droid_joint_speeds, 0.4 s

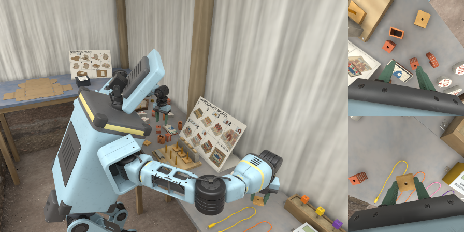R joints 130 66 -104 76 -85 90 -35, 531 -522 956, 0 0 -100, 70 -71 0, 41. L joints 134 52 -104 114 -81 85 -91, 462 242 964, 0 -1 -100, -48 88 -1, 56. Torso joints 403. Base. Camera -159 -936 1738, 45 75 -48, 86 -50 4

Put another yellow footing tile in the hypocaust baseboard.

[0.08, 0.18, 0.02, 0.11, -0.03, 0.11, 0.90, 0.68, 0.07, 0.53, -0.12, -0.12, -0.08, 0.09, -0.19, 0.49, 0.003, 0.000, 0.000, 0.000]
